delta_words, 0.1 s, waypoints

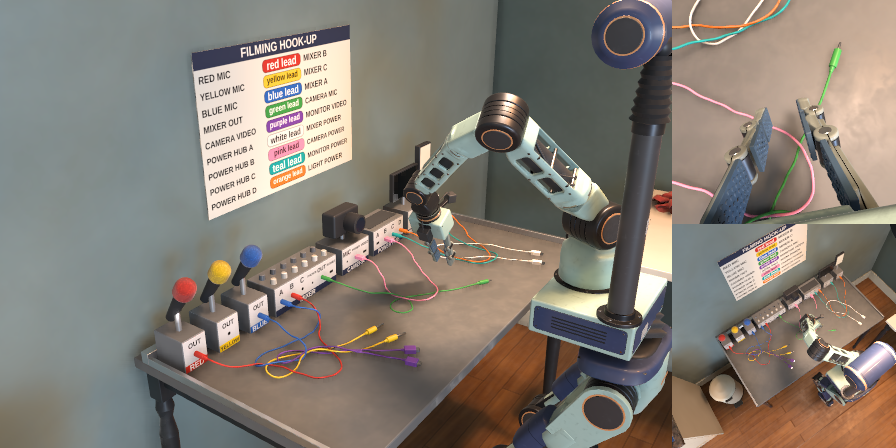R 271 800 1672, 29 86 42, 81 2 -59, 32. Base. Camera 899, -1 39 92, 100 3 0

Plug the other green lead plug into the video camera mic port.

R right 26 down 3 away 3 cw 8 B500500500
